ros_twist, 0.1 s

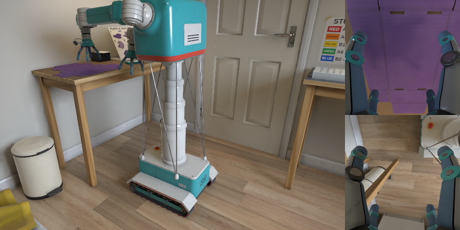R 270 65 841, 19 -2 -98, -66 73 -15, 126, tips 0 -73 123, 72 0 123, 0 72 123, -72 0 123. L 597 114 887, 0 0 -100, 73 68 0, 126, tips 0 73 123, 73 0 123, 0 -73 123, -73 0 123. Base. Camera -737 1162 1133, 50 -78 -38, -84 -54 0

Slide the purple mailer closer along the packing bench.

right_twist: {linear: {x: 0.000, y: 0.000, z: 0.000}, angular: {x: 0.00, y: 0.00, z: 0.00}}
right_gripper: {position: 0.126}
right_thumb: {thumb_x: 0.000, thumb_y: 0.000, thumb_z: 0.000}
right_index: {index_x: 0.000, index_y: 0.000, index_z: 0.000}
right_middle: {middle_x: 0.000, middle_y: 0.000, middle_z: 0.000}
right_ring: {ring_x: 0.000, ring_y: 0.000, ring_z: 0.000}
left_twist: {linear: {x: -0.003, y: -0.006, z: -0.057}, angular: {x: 0.00, y: 0.00, z: 0.00}}
left_gripper: {position: 0.126}
left_thumb: {thumb_x: 0.000, thumb_y: 0.000, thumb_z: 0.000}
left_index: {index_x: 0.000, index_y: 0.000, index_z: 0.000}
left_middle: {middle_x: 0.000, middle_y: 0.000, middle_z: 0.000}
left_ring: {ring_x: 0.000, ring_y: 0.000, ring_z: 0.000}
cmd_vel: {linear: {x: 0.000, y: 0.000}, angular: {z: 0.00}}
